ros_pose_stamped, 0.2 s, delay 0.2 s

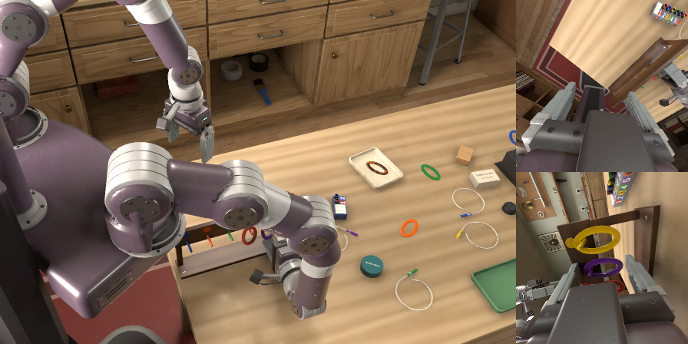R 395 -220 85, 50 86 -9, -5 -8 -100, 83. L 349 -12 276, 0 0 -100, 0 -100 0, 94. Base. Camera -307 -683 1173, 56 40 -72, 62 -78 4
right_pose: {position: {x: 0.3948, y: -0.2204, z: 0.0855}, orientation: {x: -0.712, y: 0.195, z: -0.176, w: 0.651}}
right_gripper: {position: 0.0834}
left_pose: {position: {x: 0.3486, y: -0.0119, z: 0.2760}, orientation: {x: -1.000, y: 0.000, z: -0.001, w: 0.001}}
left_gripper: {position: 0.0940}
base: {forward: 0.0000, left: 0.0000, turn_left: 0.000}

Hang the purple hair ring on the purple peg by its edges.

right_pose: {position: {x: 0.3781, y: -0.2493, z: 0.1017}, orientation: {x: -0.712, y: 0.195, z: -0.176, w: 0.651}}
left_pose: {position: {x: 0.3486, y: -0.0121, z: 0.2760}, orientation: {x: -1.000, y: 0.000, z: -0.001, w: 0.000}}
base: {forward: 0.0001, left: 0.0000, turn_left: 0.000}
